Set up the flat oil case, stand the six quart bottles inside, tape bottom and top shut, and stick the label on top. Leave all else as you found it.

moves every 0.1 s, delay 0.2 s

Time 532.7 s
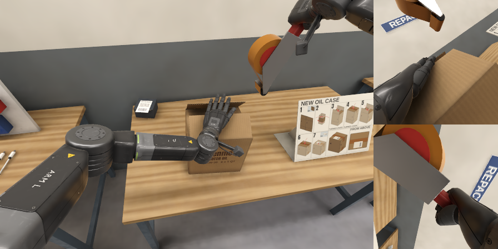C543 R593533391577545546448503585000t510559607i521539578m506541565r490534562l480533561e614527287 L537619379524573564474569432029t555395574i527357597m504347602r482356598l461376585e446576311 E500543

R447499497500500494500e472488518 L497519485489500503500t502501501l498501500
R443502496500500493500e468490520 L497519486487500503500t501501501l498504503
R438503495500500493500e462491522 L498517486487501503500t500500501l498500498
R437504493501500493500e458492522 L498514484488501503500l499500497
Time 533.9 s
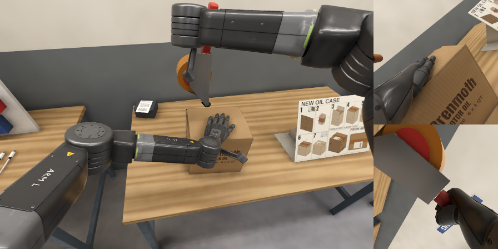C543 R529538386587519546451516585000t510559607i521539578m506541565r490534562l480533561e571519307 L536632366515590540469543415031t555395573i527354594m504345599r482354595l459377583e447575311 E500543

R445524495500500494500e445526505 Lm500503504r501502503
R448527495500499495500e449537505 Lr501503504l500499499
R455532496501499495500e456548504 Lt502502502i500503504m500504505l500499500
R465535496501499496500e465551502 Lm500504504r501504505l500499500
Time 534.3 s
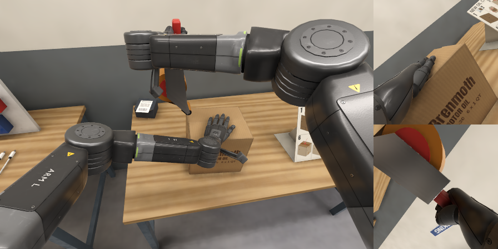C543 R508546385588510546453520586000t510559607i521539578m506541565r490534562l480533561e549525310 L536632366515591539469542415031t555395574i527354595m504344599r482353595l460377584e447575311 E500543

R479541497500500496500e476551500 Lt501502502i500504504m500505505l500501502e502502500
R490544497500500496500e486547499 L500505497497500502500i500505505m500504505e503496501
R497546498500500497500e491542499 Li500504504m500505505r500504505
R498544498500499497500e495540497 Lt500502502i500505505m500505506
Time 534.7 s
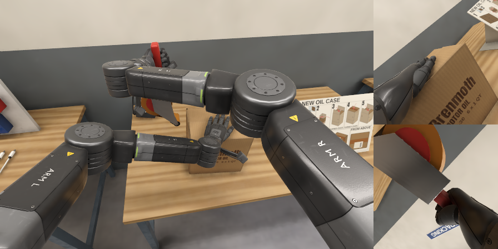C543 R495561384589504546454522586000t510559607i521539578m506541565r490534562l480533561e535543311 L537632366515591539469542415031t555396574i527355596m504345600r483354596l460376585e448575311 E500543

R498535499e496533496 Lr500504504
R499523499500499499500e496521497 Lt502502502r501505506
R500510499 Li500505505m500505505r501505505
Lt501501502r501504504
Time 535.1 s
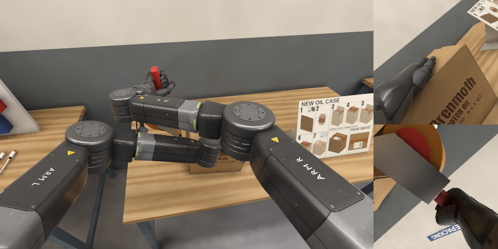C543 R494577384588500547455524586000t510559607i521539578m506541565r490534562l480533561e532559310 L537632367515591539469542415031t555397574i527357597m504346601r482355597l460377585e448574312 E500543

Lm500505505r500503503
L500508496t499500502i499505505r500502502
Lt501501501r500502501
Lr500502501
R502498499500501500500 Lr500502501
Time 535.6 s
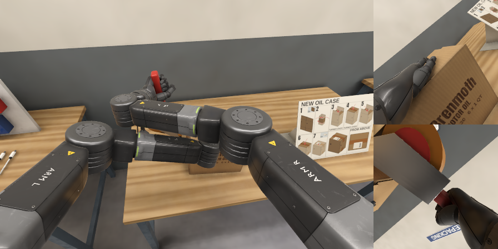C543 R494579384588499547454524586000t510559607i521539578m506541565r490534562l480533561e532562310 L537632367515591539469542415029t555397575i527358598m504347602r482356599l460377585e448574312 E500543

R506498500500501497500 Lt501501501r500502500
R511497500500502494500 Lt501500501r500502499
R515496501500502492500 Li500504505r500502499
R516495501501503491500e507507501 Lt501501501m501504505r500500499
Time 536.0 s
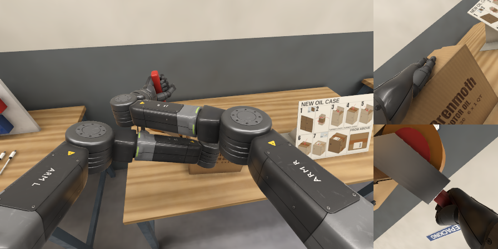C543 R494579384588498547455525586000t510559607i521539578m506541565r490534562l480533561e532562310 L537632367515591539469542415029t555396575i527358598m504347602r482355598l460377585e448574312 E500543

R513493501 Lt502502501i500504505r500497496
R513491501 Li500504504r501501502
R512488501m498500498r500504496 Lr500501502l500499499
R511488501500500496500m497500498 Lt501501502i499504505r500500502l500500499
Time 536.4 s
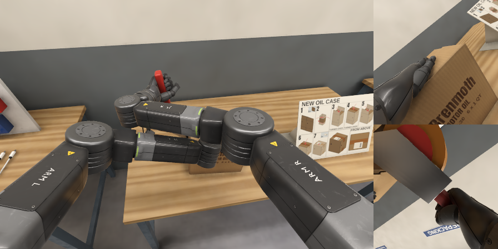C543 R498577384589491544460527587000t511559607i521540578m507541565r491534562l480533562e534563310 L537632366515591539468542415030t555396574i527356596m505346601r482355595l460377585e448574312 E500543

Rm496500497r499503496 Li499504505r500501502
R508495500m497500495r498502494 Lm500506506l500501500
Rm499501493r498501492 Lm500506506
Rt507525480m501501491r498501490 Lt502502501m500506507r500501502
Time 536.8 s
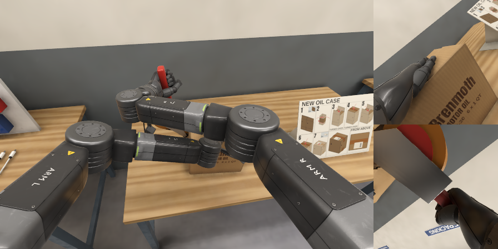C543 R500574384590493544459526588000t511560607i521540578m504540566r491536564l480533562e536561311 L537632366515591539469542415031t556396574i527356596m505345601r482354596l460377585e448574312 E500543

hold
R507494500500500495500 Lr500502503
R509489501500500496500t506525480m502501498r500503495 Lt501501501m500507507
R511481501500500497500m503502498
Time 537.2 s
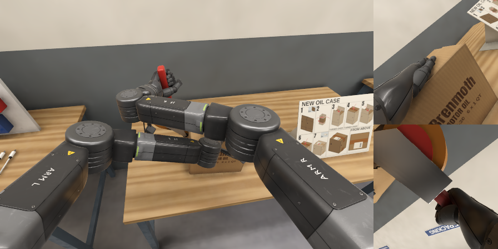C543 R500574384590493544459526588000t511560607i521540578m504540565r490535563l480533562e537561311 L537632366515591539469542415031t556396574i527356596m505346601r482354596l460378585e448574312 E500543

R513476501499500498500m503503497r500502494 Lt502501501
R515473501499500499500m503503496r500501492 Lt501501501
R517474501499500500500m502503494r499501490 Lm500507507
R520479501500500502500m500502493 Lr500502503
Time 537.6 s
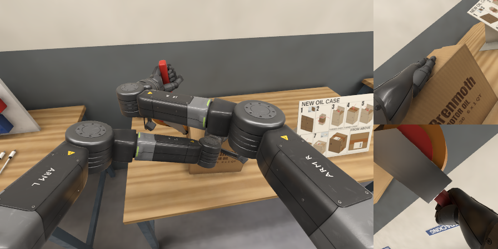C543 R501569384590496544459525588000t512560607i521540578m506540566r491535564l481533562e539559312 L537632366515591539469542415030t556396574i527356597m504346601r482355597l460378585e448574312 E500543

R524488501500500505500 Li499504504
R528495502499500507500e526496505 Lr500501501
R528499502499500509500e528496504 Lr501502502
R528500501499500509500e529498503 Li500504504m500507508
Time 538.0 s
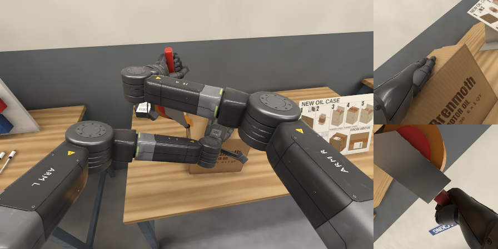C543 R507562385590503544457522587000t512560607i521540578m506540565r491535563l480533561e545556314 L537632367515591539469542415030t555396574i527356597m504346601r482354597l460378585e448574312 E500543

R527502501499500510500e528501502 Lr501503503
R527504501499500510500 Lr501501501
R527504501499500510500 Lt501501501
R527505501499500511500 Lt500500501i500504504
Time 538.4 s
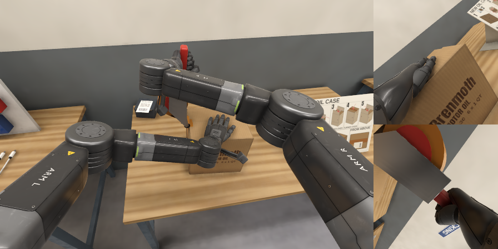C543 R515563385588518544454516587000t512560607i521540578m506540565r491535563l480533561e555555315 L537632367515591540469542415030t555396575i527357597m504347602r482355598l460378585e448574312 E500543

R526506502499500511500 Lr501501500
R525508502498499511500 Lt498500500r501501500
R524509501498499511500 Lt499500500m500506506r501501499
R524509501499500511500 Li500503504r500500498
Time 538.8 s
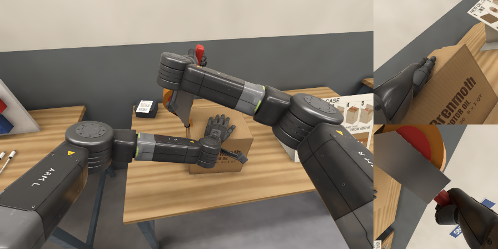C543 R524565386584533543452509587000t512560607i521540578m506540565r491535562l480533561e565558314 L537632367515591540469542415029t555396575i527357597m504347602r482356598l460378585e448574312 E500543

R524509501499500511500 Lr500500497
R524508501499500510500 Lr500501499
R524508501499500509500 Lt499500501m501507507
R525508500499500507500 Lt498500501r500501502
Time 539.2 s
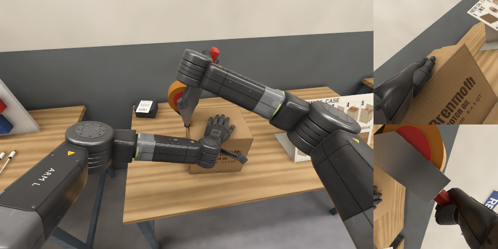C543 R531569387577547543451502587000t512560607i521540578m506540565r491535562l480533561e574562312 L537632366515591539469542415030t554396574i526356597m504346601r482355596l460378585e448574312 E500543

R525508500499500506500 L499505497r500500502
R524507501500500505500 L500500497t496499501m501508508
R521507501500499505500 L501493496t499500500r500501502
R521506500500499504500e521503491 L502488492497501501500t502500500i501504504m502508508r500501502
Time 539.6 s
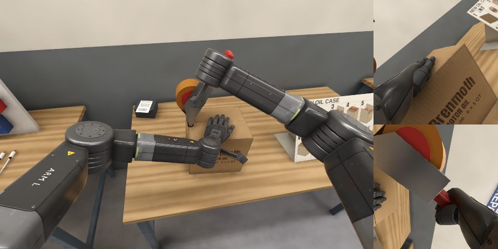C543 R540572387572556542451497587000t511560607i521540578m506540565r491535562l480533561e583566310 L536632366515591539469542415030t553396575i526356596m504346601r482355596l460378585e447574312 E500543

R523506500499500504500 L502485485t504501499m502508508r500500501
R525506500500500504500 L502486476i501500500
R527507500500500504500 L502491466t502500500i500497497m500499500e498497501
R528507500500500504500 L503497460i500497497m499494494e500501500
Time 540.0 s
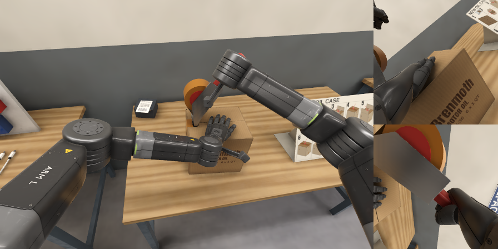C543 R548575387567561542451494587000t511560607i521540578m506540565r491535562l480533561e591567306 L537629364515592537468540414024t553396575i527360601m505353608r482355598l460378585e446572312 E500543

R529507500500500503500 L503500458i500498497m499493493e502504499
R530506501500500503500 L502503466t501500500m499495495
R531506501500500503500 L501507477
R533507501500500503500 L500511489m500499499
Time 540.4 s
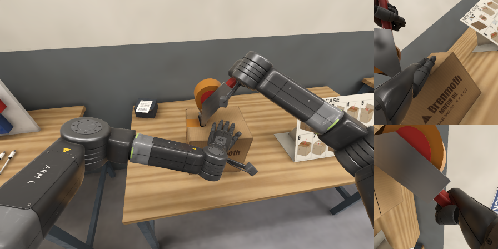C543 R558578388562566542452491587000t511560607i521540578m506540565r491535562l480533561e599569301 L538627350514592537468540414028t556396574i527357598m505349605r482355598l460378585e446572312 E500543

R533506501500500502500 L499514496
R535506501500500502500 L499513499
R536505501500499502500 L499510499t499500500i499501501r500499499
R539505501500499501500e521497482 L498509499i499501502
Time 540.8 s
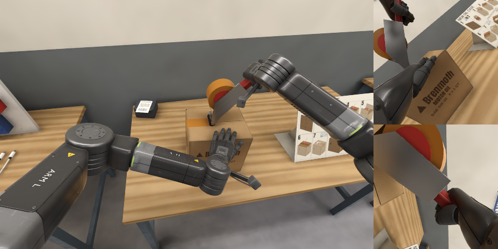C543 R571581389558570541453488587000t512560607i521540578m506540565r491535562l480533561e607571295 L538631344514592537468539414030t557396574i527357597m504346602r482355598l460378585e446575311 E500543

R540504502500500500500e520495482 Li500501502r500501500l500499500
R541503502500500500500 Li500501502m500503504r500501501l500499500
R541503503500500500500 Li500503504m500504505r500502503l500501501
R541503502500500500500 Li500504505m500506507r500503504l500501501
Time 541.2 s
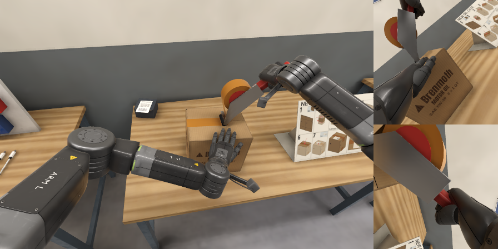C543 R585583390554573541453486587000t512560607i521540578m506540565r491535562l480533561e615570289 L538633345515591539468542415033t555396574i527354593m504343598r482352594l460376583e447577311 E500543

R541503502501500500500 Lr500505506l500501502
R539504502501500500500 Li500504505m500507507r500505506l501502503
R537504502500500500500 Li500505506r500505505
R532505501500500501500 Lm501507507l500501501
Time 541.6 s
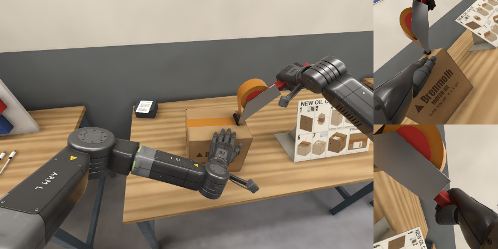C543 R601585391552575541454485587000t512560607i521540578m506540565r491535562l480533561e620569282 L538633345515591539468542415033t556396574i527354594m504344599r482353595l460376583e447577311 E500543

R525506501500500502500 Lm501506506r500505505
R516503501501500504500 Lm501506507l500501501
R509503500501500506500 Li500505505m501508509r501505505
R506507499500500507500 Ll501502502
